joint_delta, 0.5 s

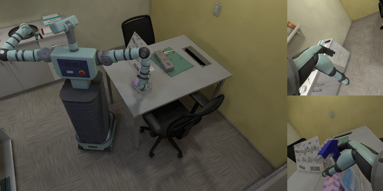R joints 6 109 -111 115 57 114 36, 134 -533 214, 83 44 -34, 47 -88 0, 74, tips 12 -3 105, 18 83 106, 4 83 106. L joints -49 84 67 125 112 -80 43, 325 455 388, 1 0 -100, -100 0 -1, 81, tips 13 10 103, 18 -89 104, 3 -89 105. Torso joints 296. Base. Camera -1192 -590 1440, 66 3 -75, 6 -100 2

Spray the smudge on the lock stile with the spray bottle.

R500500500500500500500485t500511501i500494501m500495500 B500500500
